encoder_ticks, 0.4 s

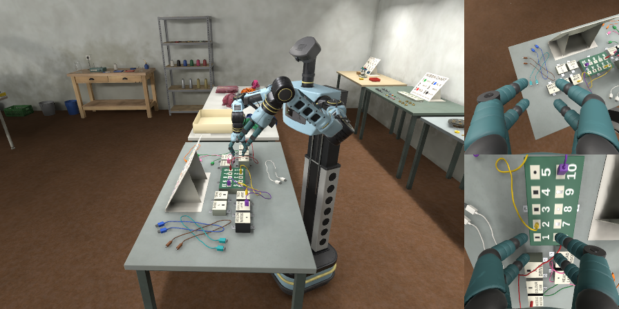R joints 61 53 -77 122 -111 90 -88, 384 -165 181, 0 0 -100, 90 -43 0, 39, tips 19 -28 131, 19 28 131, -19 28 131, -19 -28 131. L joints 86 57 -46 71 -88 99 -119, 575 364 503, 39 -40 -83, -71 -70 0, 40, tips 19 28 131, 19 -28 131, -19 -28 131, -19 28 131. Torso joints 812. Base. Camera 989 1235 888, -34 -84 -43, -92 38 -2
2738,2646,1169,3431,788,3067,1051,39,19,-28,131,19,28,131,-19,28,131,-19,-28,131,3031,2695,1527,2859,1050,3176,690,40,19,28,131,19,-28,131,-19,-28,131,-19,28,131,812,0,0,2048

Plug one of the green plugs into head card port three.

2724,2746,1183,3454,805,3035,1001,39,19,-28,131,19,28,130,-19,28,131,-19,-27,131,3031,2695,1527,2862,1051,3176,692,40,19,28,131,19,-28,131,-19,-28,131,-19,28,131,812,0,0,2048
